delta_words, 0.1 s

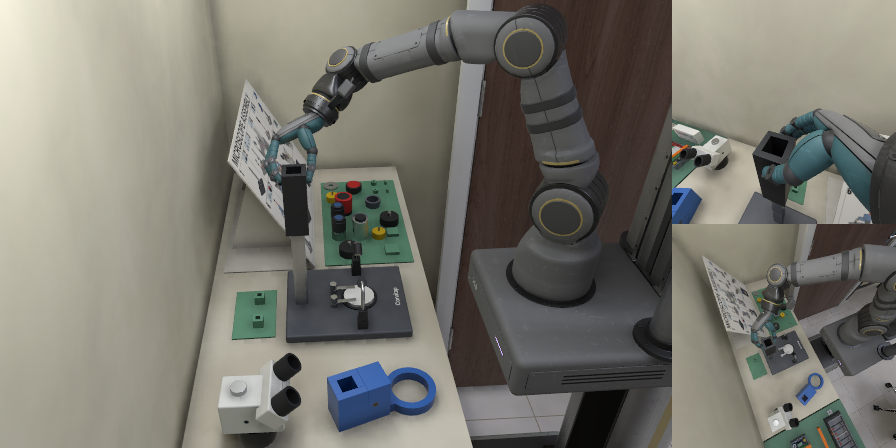R -81 485 845, 5 73 -69, -100 2 -5, 34, tips 13 13 104, 20 60 105, 6 60 105. Base. Camera 1597, -1 57 82, 100 2 0

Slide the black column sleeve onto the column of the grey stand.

R down 53 tipaway 0 close 15t502523495i499490498m499488496
